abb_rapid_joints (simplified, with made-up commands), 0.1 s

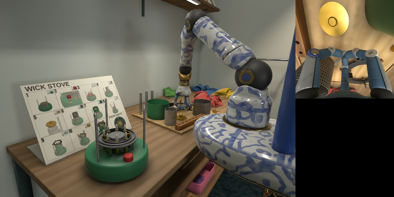R joints 12 47 -30 101 34 41 -35, 457 -266 46, 1 0 -100, 90 -44 1, 4, tips 0 -14 132, 7 5 131, -6 4 132. Torso joints 573. Base. Camera -51 717 394, 60 -76 -25, -78 -63 1
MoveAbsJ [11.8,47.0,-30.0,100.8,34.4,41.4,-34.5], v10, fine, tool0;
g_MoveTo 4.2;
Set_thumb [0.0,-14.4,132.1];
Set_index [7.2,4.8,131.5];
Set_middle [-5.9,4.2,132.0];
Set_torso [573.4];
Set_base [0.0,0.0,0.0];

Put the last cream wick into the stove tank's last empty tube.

MoveAbsJ [12.0,45.2,-29.6,103.1,34.4,40.9,-35.8], v100, fine, tool0;
g_MoveTo 0.0;
Set_thumb [0.0,-12.2,130.9];
Set_index [4.3,2.8,129.5];
Set_middle [-3.0,1.3,129.7];
Set_base [0.1,0.0,0.0];
